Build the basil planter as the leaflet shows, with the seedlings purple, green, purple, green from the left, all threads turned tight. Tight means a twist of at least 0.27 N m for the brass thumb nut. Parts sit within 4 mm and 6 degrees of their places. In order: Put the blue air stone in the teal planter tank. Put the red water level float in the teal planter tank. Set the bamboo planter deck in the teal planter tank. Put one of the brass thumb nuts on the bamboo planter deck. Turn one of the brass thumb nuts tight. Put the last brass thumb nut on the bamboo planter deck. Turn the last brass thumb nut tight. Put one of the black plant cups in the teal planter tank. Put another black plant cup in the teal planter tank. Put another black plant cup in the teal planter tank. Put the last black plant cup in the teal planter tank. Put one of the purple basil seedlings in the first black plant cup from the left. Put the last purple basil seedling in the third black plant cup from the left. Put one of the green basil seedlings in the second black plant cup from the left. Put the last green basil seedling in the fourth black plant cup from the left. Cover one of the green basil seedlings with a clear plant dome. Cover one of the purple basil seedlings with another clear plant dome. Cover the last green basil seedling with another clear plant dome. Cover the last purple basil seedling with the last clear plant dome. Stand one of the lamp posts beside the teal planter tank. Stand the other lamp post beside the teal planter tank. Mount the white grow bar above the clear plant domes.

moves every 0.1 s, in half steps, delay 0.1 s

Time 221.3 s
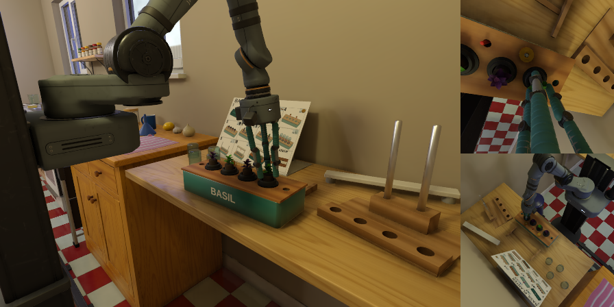C516 R526564417513599496593489536031e496436407

hold
R502500500
R500500500
hold
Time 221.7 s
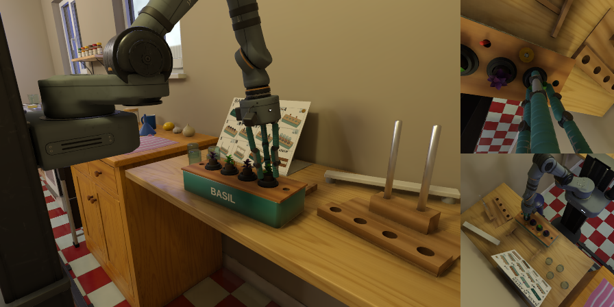C516 R526564417513599496593490536031e496436407

hold
R500500500500500500516
hold
hold
hold
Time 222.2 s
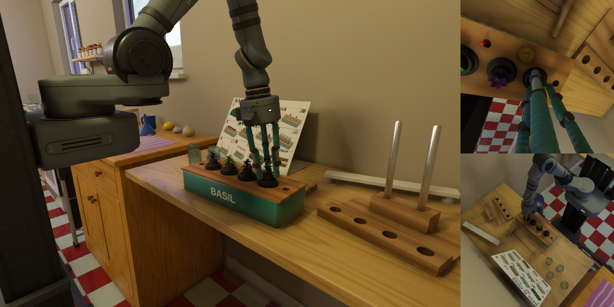C516 R526564417513599496593490536039e496436407

hold
hold
R498478500
R494454500
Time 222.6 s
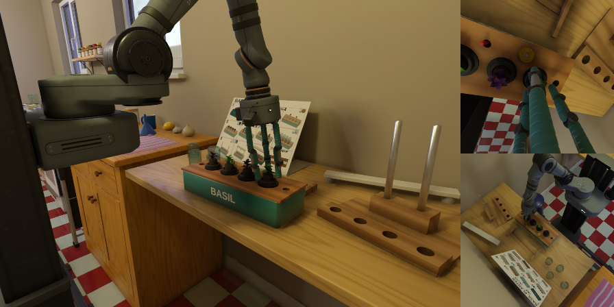C516 R526562417513599496593490536047e495435406

R492430504
R488416510
R478430534500504502500
R469456562502508504524
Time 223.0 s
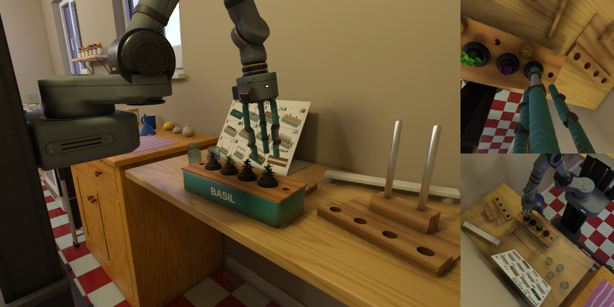C516 R523546420513599496593489535047e484427402

R463488586502510504500
R457512597502510504500
R453524599502512504500
R453526599502512504500
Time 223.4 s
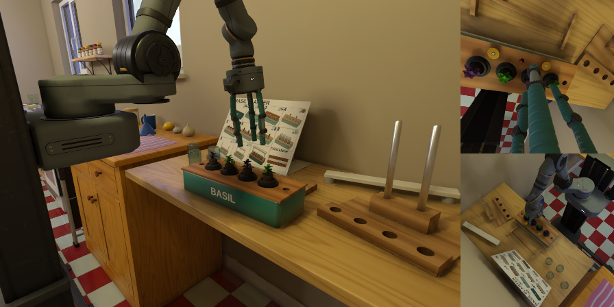C516 R514547440510599497596491527067e482427415

R455524599502512506500
R455524601504512506500
R455526599504510504500
R453526597504510504500
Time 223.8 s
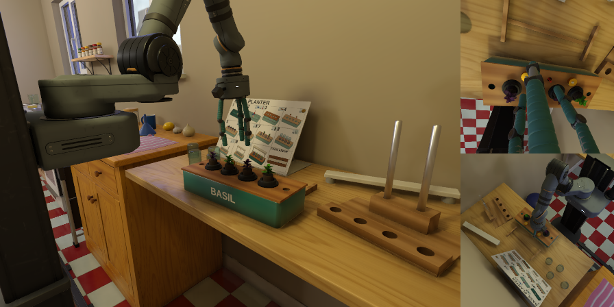C516 R505552462506600497598494518071e481432432

R453524599504512504500
R455524599504512504500
R455524599504510504500
R455524597502510504500
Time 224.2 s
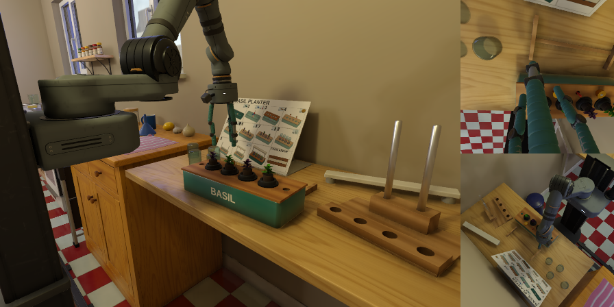C516 R495558483503600498600497509071e477439449

R455524597502510504500
R455526595504512504500
R463528582504510504500
R473530562504506502500
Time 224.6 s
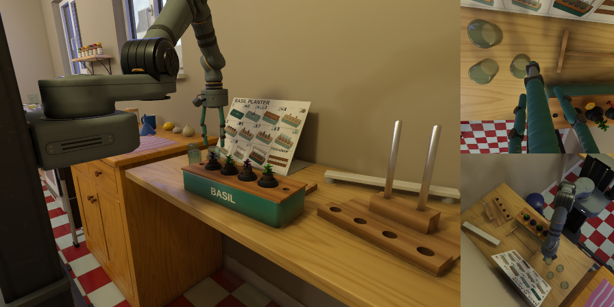C516 R487563501501600499600499502071e474445462

R484530536
R494528514502502500500
R500516504
hold
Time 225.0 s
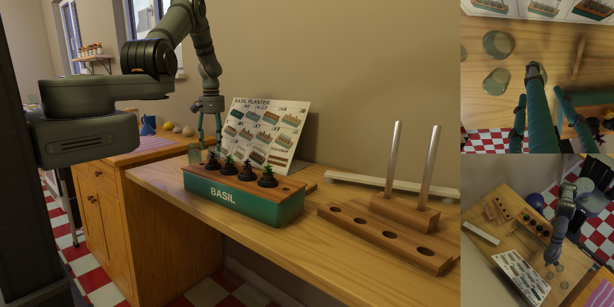C516 R484569508500600499600500499071e472452470

hold
hold
R498512498e502510496
R494528496
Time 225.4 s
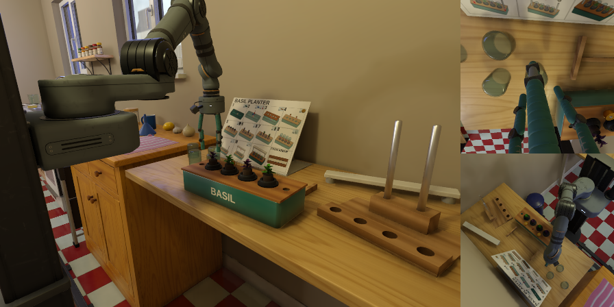C516 R484569508500600500600500499071e472452470

R496538494
R496538498
R498530500
R498520500
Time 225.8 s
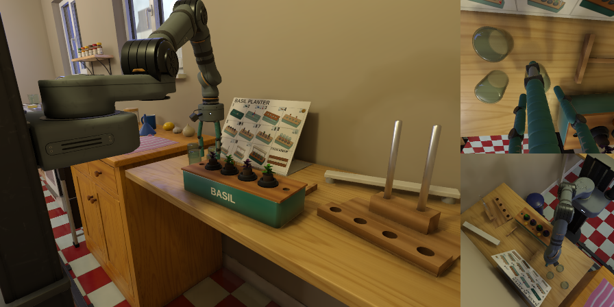C516 R483577507500600499600500500071e472457471

R500510500
hold
hold
R500500500500500500481
hold
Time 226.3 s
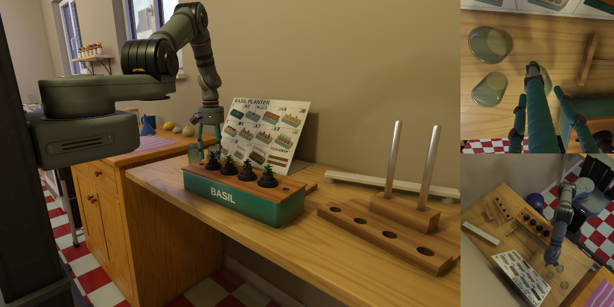C516 R483579507500600500600500499071e473459472

hold
hold
hold
hold
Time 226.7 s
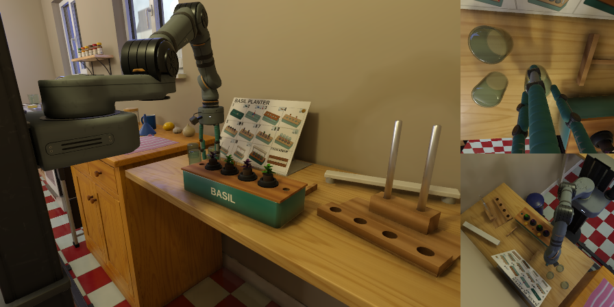C516 R483579507500600500600500499054e473459472

hold
hold
R500476500
R502450498
R504422490
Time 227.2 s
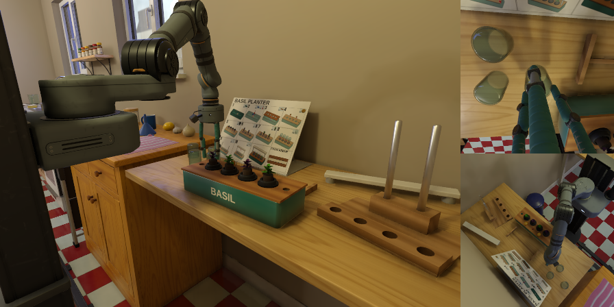C516 R483574507500600500600500500054e472455470

R508404480
R518400466500502500500
R525406450500504500500
R535422432498504502500
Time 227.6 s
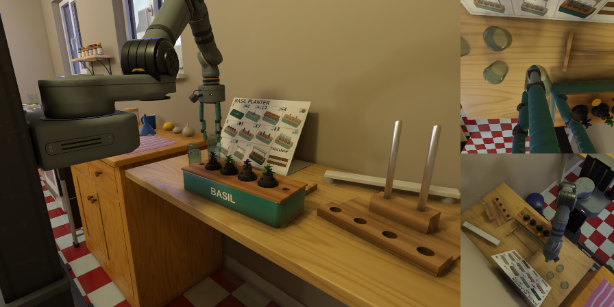C516 R485556502500600501600500498054e472444461

R541438417498506502500
R547458407498506500500
R549472401498506500500
R549484399498508500500
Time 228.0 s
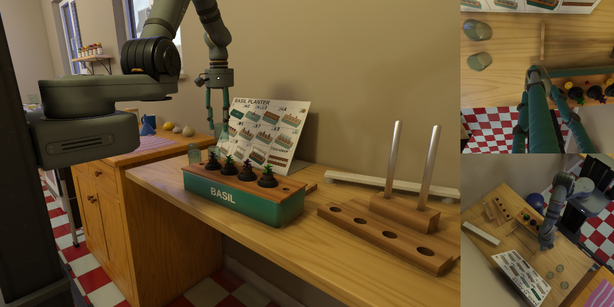C516 R494544484500600501600500495054e474433444

R551490399498508500500
R551492399498506500500
R551492399498506500500
R551492397498508500500
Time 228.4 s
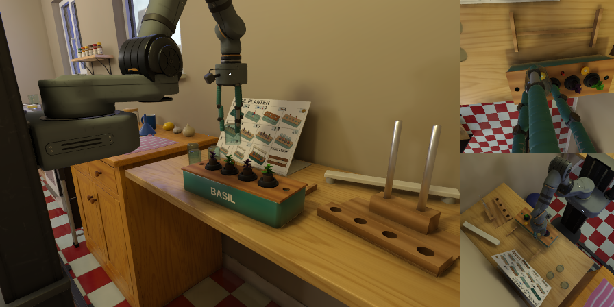C516 R504541463500600501599500489054e478429427

R551492397498508500500
R551492399498506500500
R551490401498506500500
R549490401498508500500
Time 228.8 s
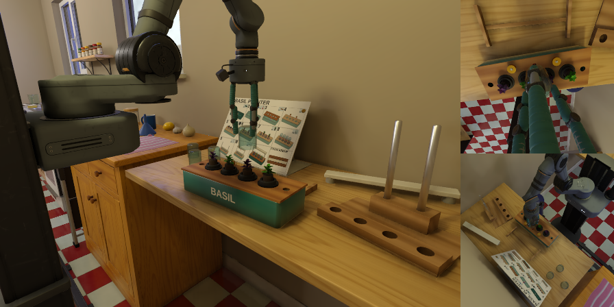C516 R516539438500600501599500484054e482426409

R547492405498508500500
R541500419
R533510436498504500500
R520520462
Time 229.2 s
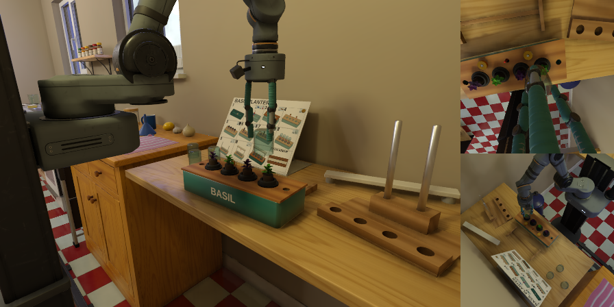C516 R525539420499600500598501480054e486426399

R510524484
R502516498
hold
hold
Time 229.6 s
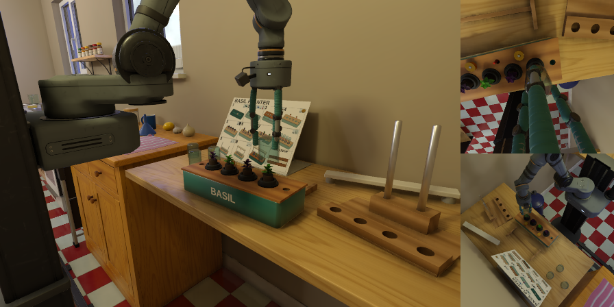C516 R526542418499600500598501479054e488428399

R500500500500500498500
R500500500
hold
R500502500
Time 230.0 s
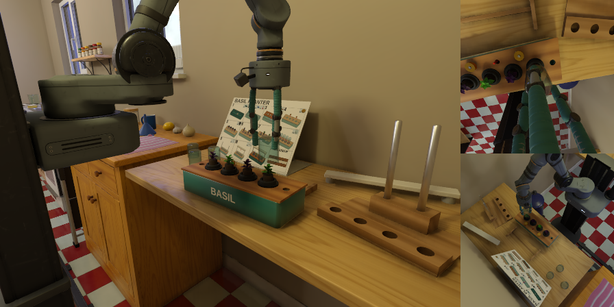C516 R526542418500600500598500479054e488427399

R500522500
R500542500
R500556500
R500560500
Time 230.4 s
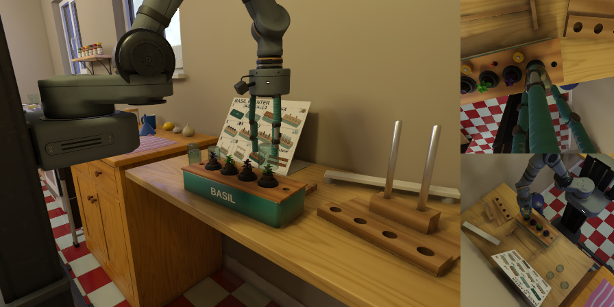C516 R526549418500600500598500479054e491429401

R500548500
R500532498
R498514498
hold
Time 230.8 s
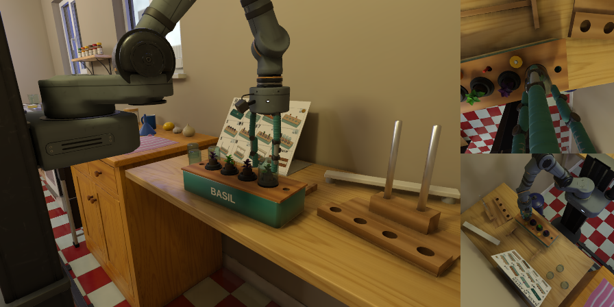C516 R526558418500600500598500479054e498434404

hold
hold
R502500502500500500511
hold
hold
